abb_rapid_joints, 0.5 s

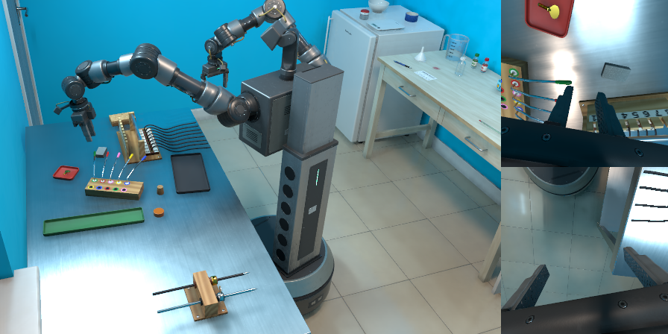R joints 137 -12 -121 93 -45 44 -160, 453 62 940, 0 0 -100, 0 100 0, 110. L joints -36 139 -26 66 -39 70 -34, 402 704 929, -13 -14 -98, 73 -69 0, 33. Torso joints 558. Base. Camera -1312 1398 2009, 61 -55 -56, -64 -76 5
T_ROB_R: MoveAbsJ [137.3,-11.7,-120.6,92.9,-44.9,44.0,-160.1], vmax, fine, tool0;
T_ROB_R: g_MoveTo 110.0;
T_ROB_L: MoveAbsJ [-36.4,138.7,-25.7,65.7,-38.6,69.9,-33.9], vmax, fine, tool0;
T_ROB_L: g_MoveTo 33.2;
Set_torso [558.4];
Set_base [0.0,0.0,0.0];

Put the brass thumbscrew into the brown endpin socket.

T_ROB_L: MoveAbsJ [-49.1,141.3,-37.9,55.9,-14.3,73.5,-66.7], vmax, fine, tool0;
Set_base [0.1,0.0,0.0];
